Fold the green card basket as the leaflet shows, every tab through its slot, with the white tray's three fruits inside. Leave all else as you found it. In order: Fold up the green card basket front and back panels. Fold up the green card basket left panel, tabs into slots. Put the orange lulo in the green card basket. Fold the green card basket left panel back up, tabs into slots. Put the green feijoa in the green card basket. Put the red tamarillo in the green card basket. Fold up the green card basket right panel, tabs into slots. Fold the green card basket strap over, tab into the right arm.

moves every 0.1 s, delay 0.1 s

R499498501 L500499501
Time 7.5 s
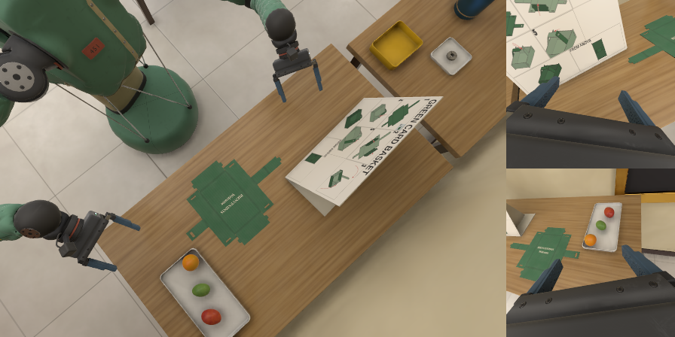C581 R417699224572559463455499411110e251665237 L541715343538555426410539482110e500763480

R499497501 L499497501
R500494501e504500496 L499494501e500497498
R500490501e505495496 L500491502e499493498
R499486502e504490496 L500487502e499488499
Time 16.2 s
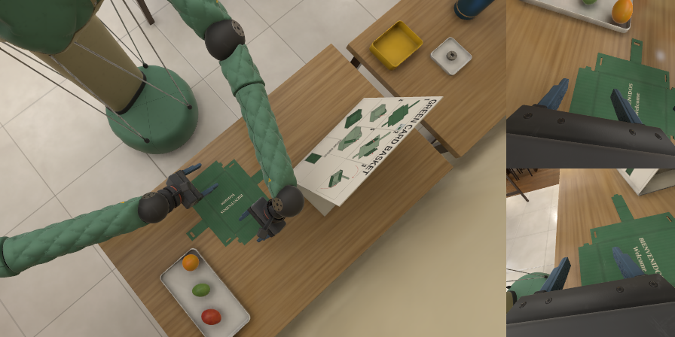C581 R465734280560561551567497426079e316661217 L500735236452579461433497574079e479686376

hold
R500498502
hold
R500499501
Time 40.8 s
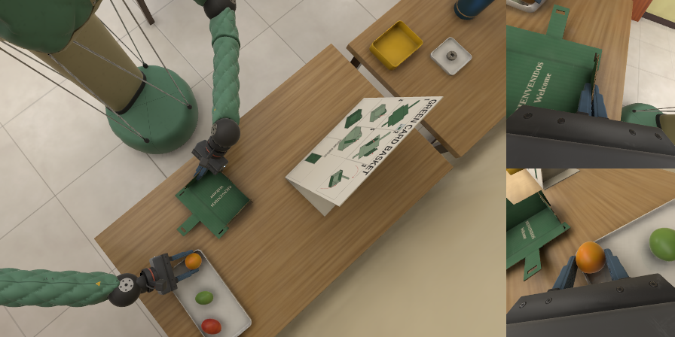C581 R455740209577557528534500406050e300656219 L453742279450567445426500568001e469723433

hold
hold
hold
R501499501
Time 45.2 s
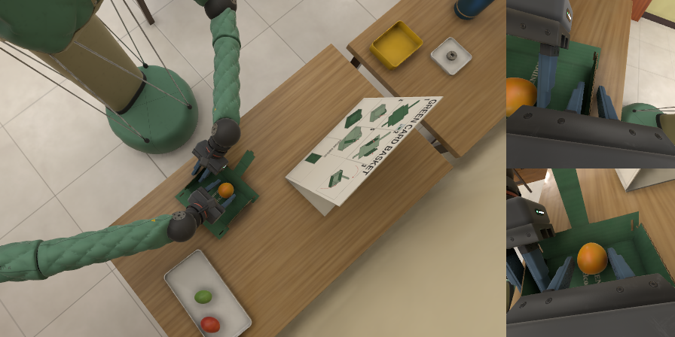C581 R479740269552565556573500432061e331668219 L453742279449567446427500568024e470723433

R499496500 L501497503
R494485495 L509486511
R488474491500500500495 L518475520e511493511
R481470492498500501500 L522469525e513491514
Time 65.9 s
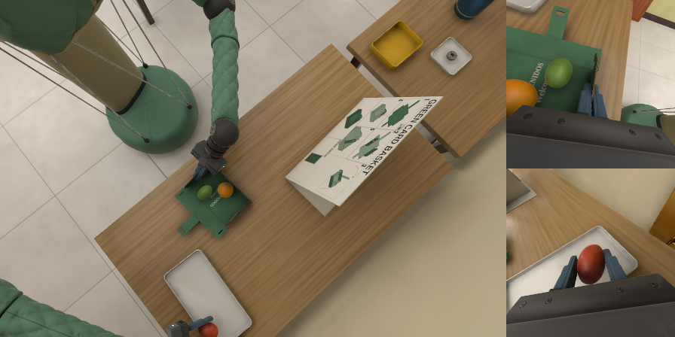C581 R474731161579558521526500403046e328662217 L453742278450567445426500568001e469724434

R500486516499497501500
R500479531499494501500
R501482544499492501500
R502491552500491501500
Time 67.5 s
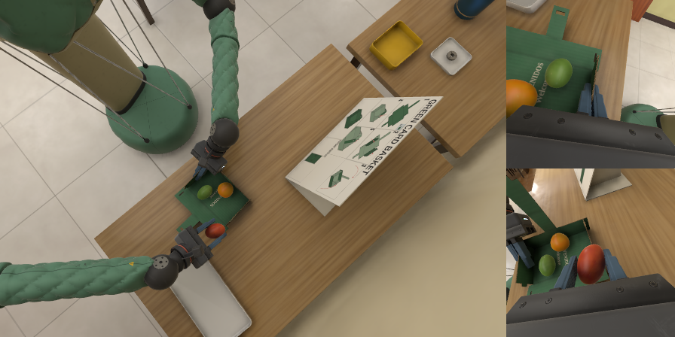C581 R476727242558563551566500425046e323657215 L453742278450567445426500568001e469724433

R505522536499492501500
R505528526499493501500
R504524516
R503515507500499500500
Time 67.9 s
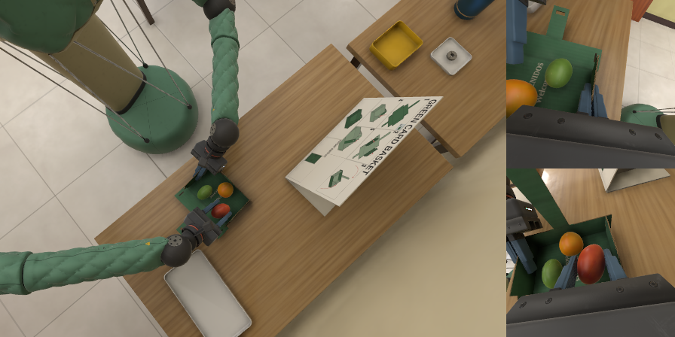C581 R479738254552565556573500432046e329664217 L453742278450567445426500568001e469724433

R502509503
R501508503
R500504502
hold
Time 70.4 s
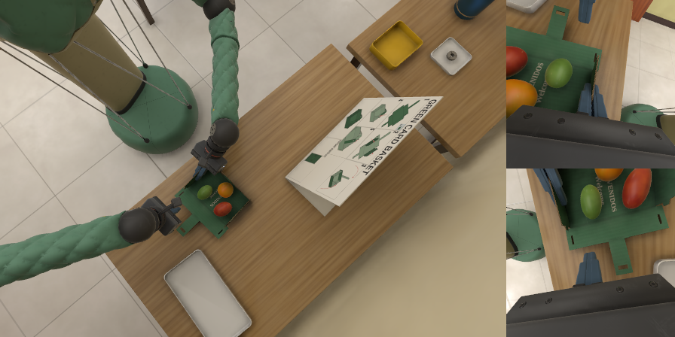C581 R438734252517597518573500432000e312643212 L453742278450567445426500568001e469724433

R490523508499499501500
R495511504
hold
hold
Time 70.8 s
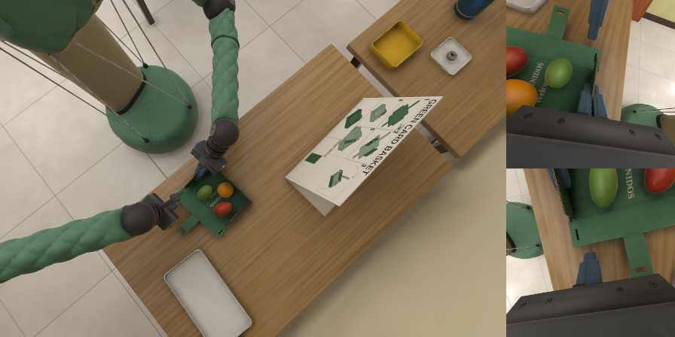C581 R435741254516597517574500432000e312645213 L453742278450567445426500568001e469724433

hold
R501505503
R501510504
R502508505
R503503505
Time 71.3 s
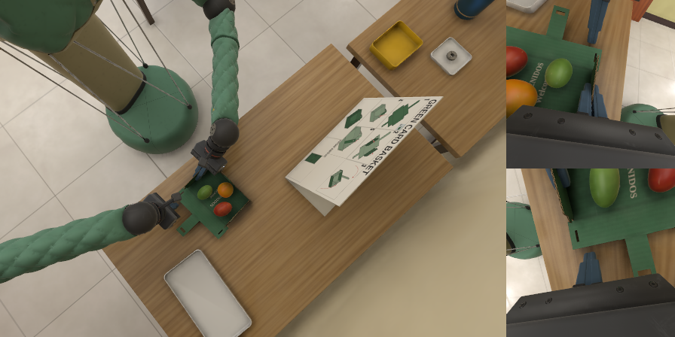C581 R436744254516597517574500433000e313647213 L453742278450567445426500568001e469724433

R504500506
R505498507501500499500
R505494507503500496500
R504492506506500494500
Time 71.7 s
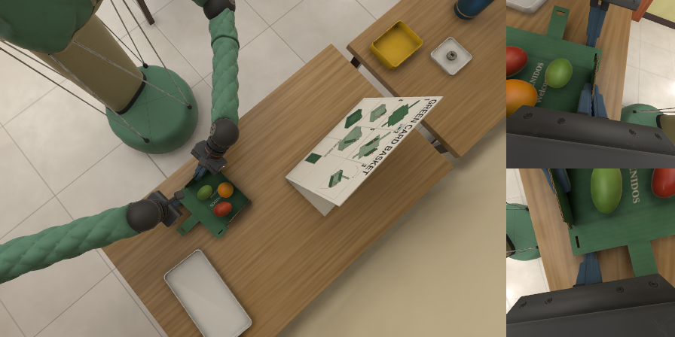C581 R438744256517597519574500432000e314647213 L453742278450567445426500568001e469724433

R504491506509500492500
R504491506510500491500
R504491506510500491500
R504491507510500491500
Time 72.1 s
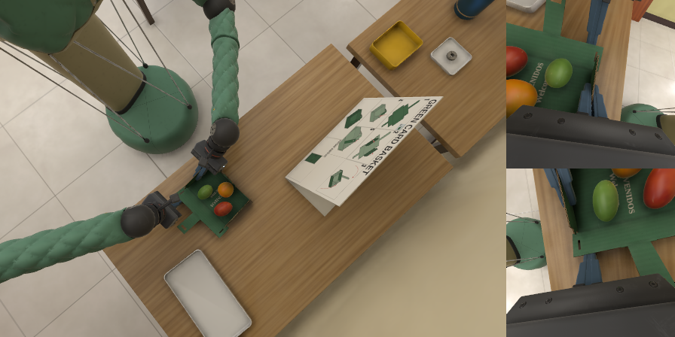C581 R440741258527592529574500432000e310646214 L453742278450567445426500567001e469724433

R505492507510500490500e495499501
R505492507510500490500
R505493507509500491500
R506494508509500491500
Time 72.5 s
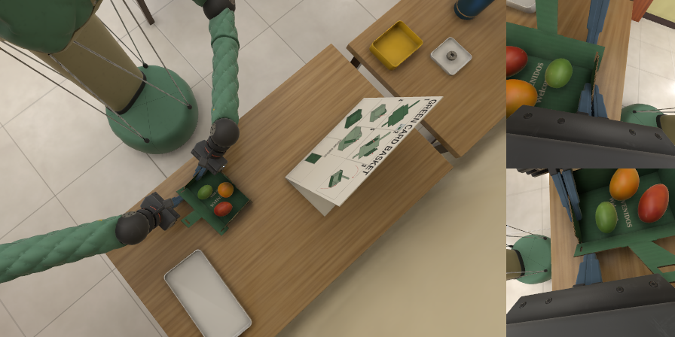C581 R442738261540580544574500433000e305645214 L453742278450567445426500567001e468724433

R506495508509500491500
R506496507508500492500
R506497507506500495500
R504498507503500497500
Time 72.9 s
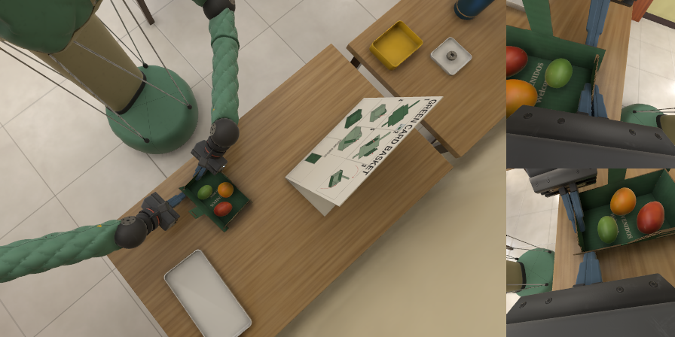C581 R445737263549569553574500433000e304648215 L453742278450567445426500567001e469724433

R504498507
R504498507
R504498506
R503498505
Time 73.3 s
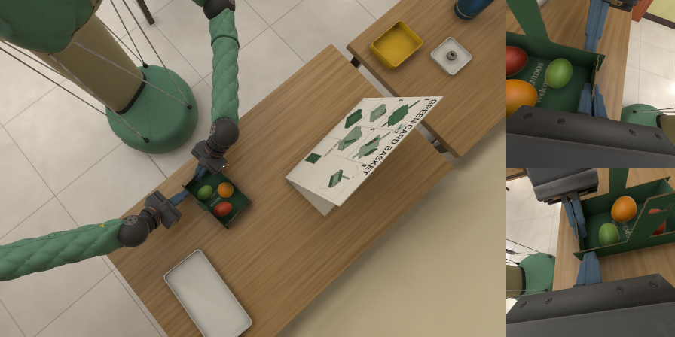C581 R446737266550567555574500433000e305649215 L453742278450567445426500568001e469724433

R503499505
R501499504
R497498500
R493498495
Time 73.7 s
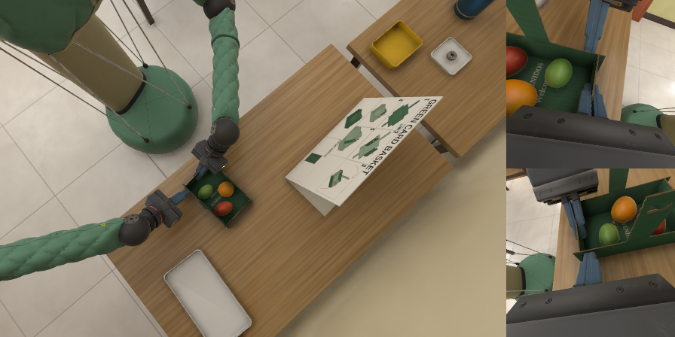C581 R447737266550567554574500433000e305649215 L453742279450567445426500567001e469724434

R490499490
R490499490
R493499494
hold
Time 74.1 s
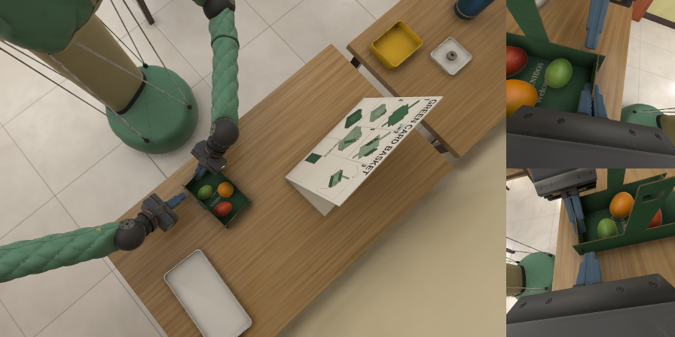C581 R443737262550567555574500433000e301647216 L453742278450567445426500567001e468724433

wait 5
R499499501
hold
hold
hold
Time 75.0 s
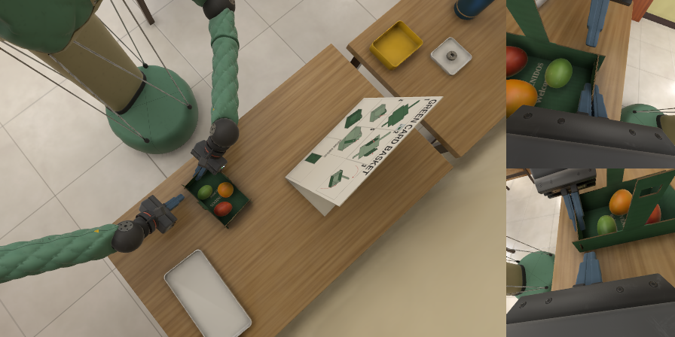C581 R443737262550567555574500433000e301647216 L453742278450567445426500567001e468724433

R508485494506500495500 L500499501500500500523
R516473487512500490500 L501497503
R520471483514500488500 L509486511
R523474483514500487500 L518474520
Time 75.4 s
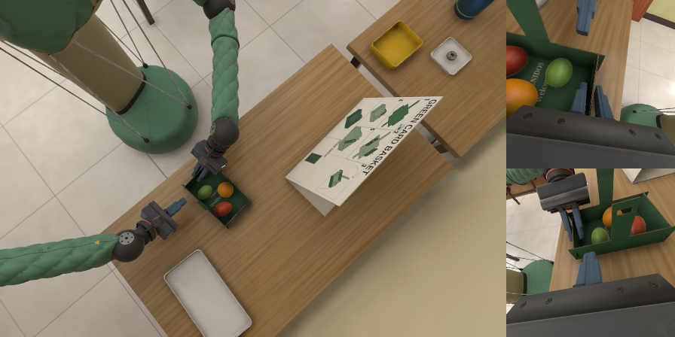C581 R448729256557552563574501433000e301650217 L454740280450567445426500567024e470723435

R527482484513500487500 L522470525
R528489485512500488500e522533506 L521470524499500501504
R518494491508500493500 L522471517497500503500
R506497497503501497500 L522473510493500506507
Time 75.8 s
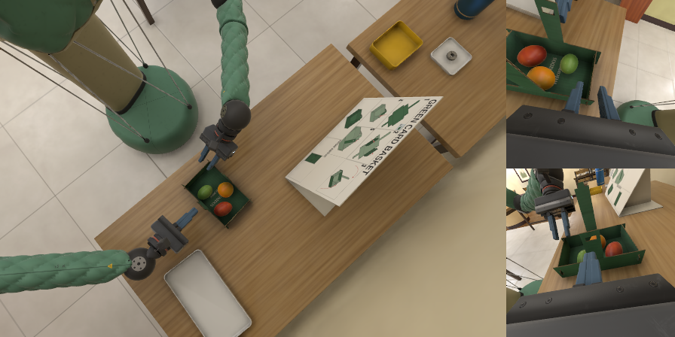C581 R459724250563532571574501433000e306660219 L464727289449565443426500567028e476719443

L520475502490500510500
L521477498488500512507e490508495
L522478495486500512500
L522480493485500513507
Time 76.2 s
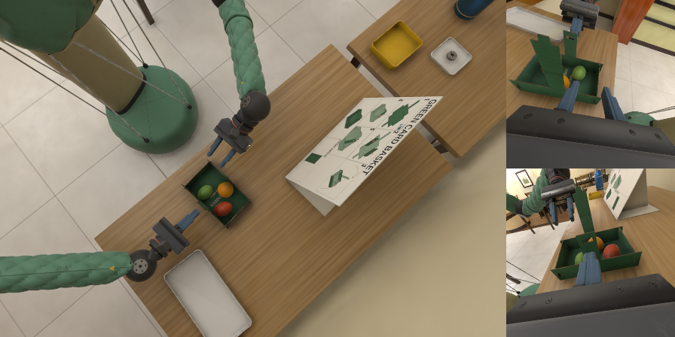C581 R459723250564531570574500433000e305660219 L474717289440545434426500567042e473721444

L520483490486500513500
L520485487486499513507
L517489482486499512500
L515493480487500512500
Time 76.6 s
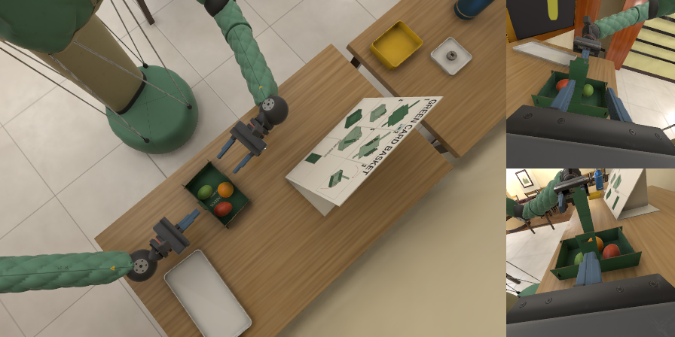C581 R459724250564531570574500433000e306660219 L482712284435521427426500567056e469724439

L509495487492500507500
hold
hold
hold
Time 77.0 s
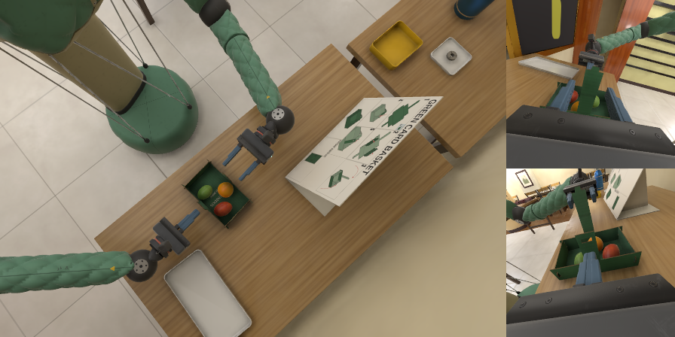C581 R459724250564531570574500433000e306660219 L486711279433508426426500567056e464726431

R500498502
hold
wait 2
L499498501
hold
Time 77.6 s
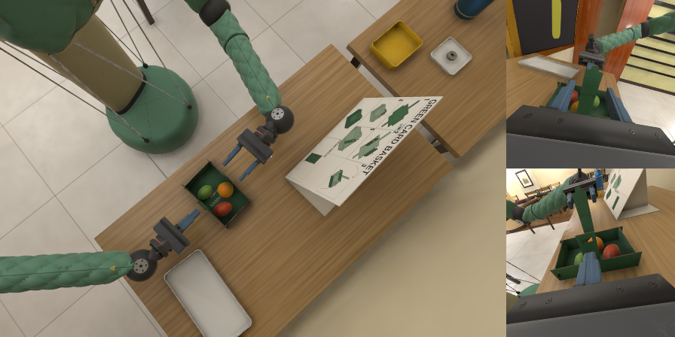C581 R459724250564531570574500433000e306660219 L485710279433508426426500567056e464726431

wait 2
L493499494500500501496
L487500488500500501490
L485500486
L488500489500500500488e494500484
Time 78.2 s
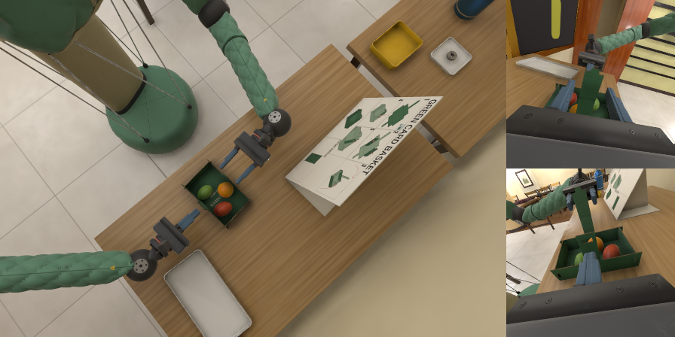C581 R459724250564531570574500433000e306660219 L482711275433508426426499567046e463727428

R500498502 L492499493
L496499498
hold
hold
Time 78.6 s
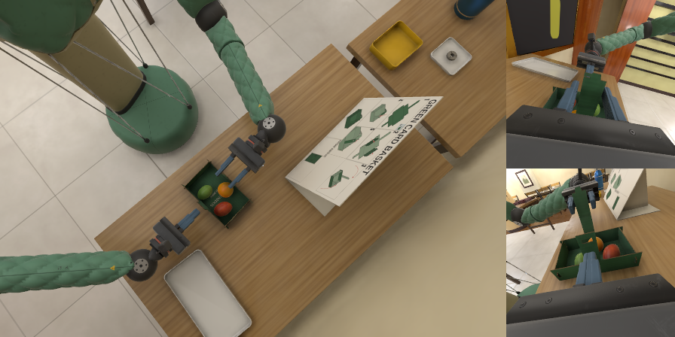C581 R459724250564531570574500433000e306660219 L479711272433508426426499567043e461727426

L500498501500500499460
L500498501500500499460
L500498501499500500490
L499498502499500500490
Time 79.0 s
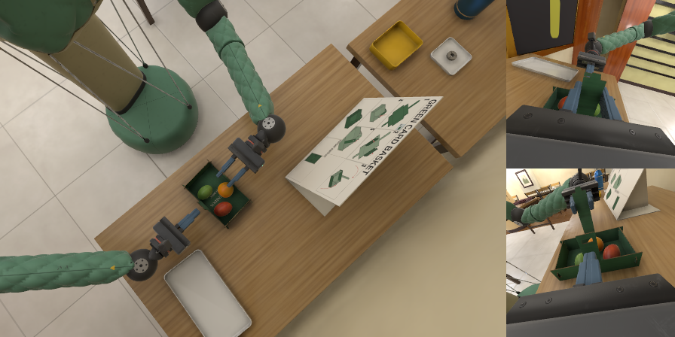C581 R459724250564531570574500433000e306660219 L479711272433509426426500567033e461727426

L499498502500500500490
hold
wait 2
L499499501500500499500
L498500499505500495500
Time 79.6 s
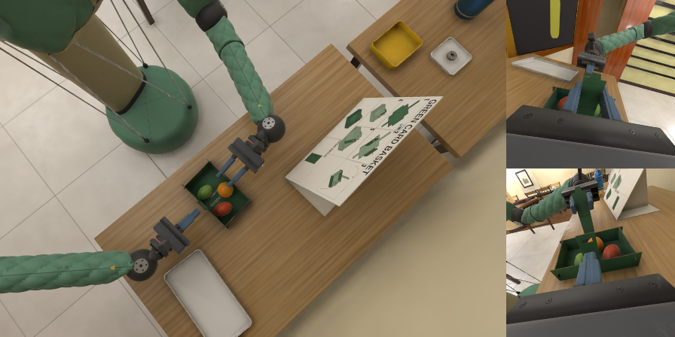C581 R459724250564531570574500433000e306660219 L479711272433508426426499567033e461727426

L496501497511500490500
L495502496513501487500
L495502496513501487500
L496502497514500487500
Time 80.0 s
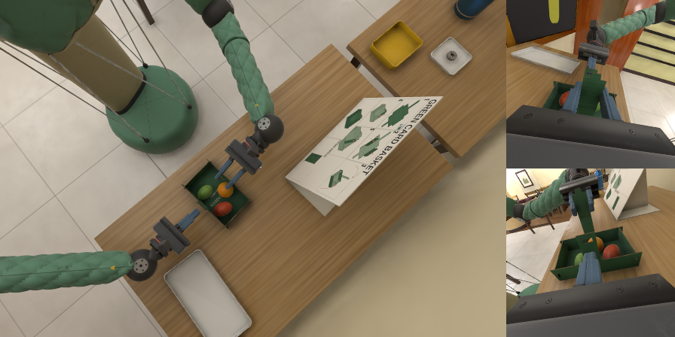C581 R459724250564531570574500433000e306660219 L477713270436529429426500567033e472720426

L496502498514500487500
L496502498513500487500e519480486
L496502498513500487500
L496503498513500488500
